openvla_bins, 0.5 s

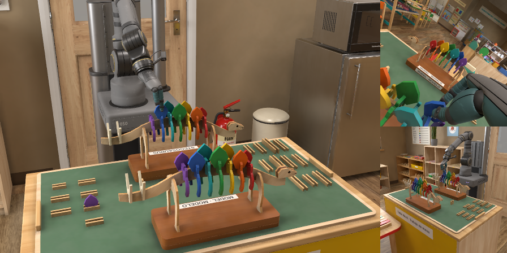R -89 -59 1234, 20 89 40, 29 34 -89, 0, tips 13 33 105, 13 47 106, 6 37 56. Base. Camera 653, 0 -92 -39

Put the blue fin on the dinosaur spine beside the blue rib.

129 136 128 153 125 135 0 128 128 128 128 128 128 128 128 128 128 128 128
